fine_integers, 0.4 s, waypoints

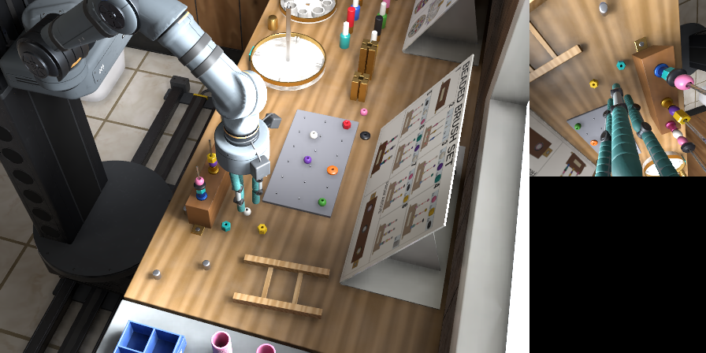R 552 -216 55, -1 1 -100, -94 -34 1, 25. Base. Camera 838 -956 1122, -19 59 -78, 96 29 -2
55176,-21567,5452,25666,-18099,-176,2535,0,0,0

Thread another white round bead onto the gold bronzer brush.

55146,-21673,1501,25715,-18132,-13,2537,2,-4,0
